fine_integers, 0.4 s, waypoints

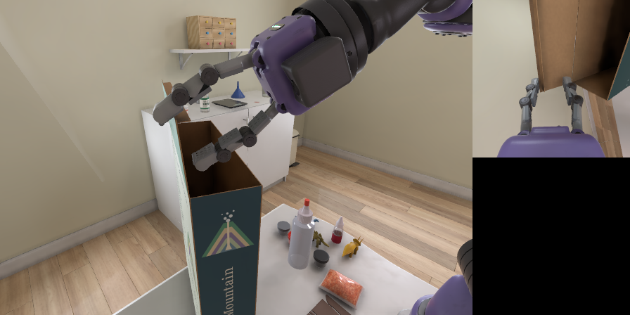R 233 240 371, 46 73 -51, -20 -48 -85, 40. Camera 68 338 439, 67 -61 -43, -67 -74 0
23345,23956,37096,-20752,5013,-3864,4016

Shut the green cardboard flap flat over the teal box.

21843,20374,36361,-22531,5592,-4529,4000
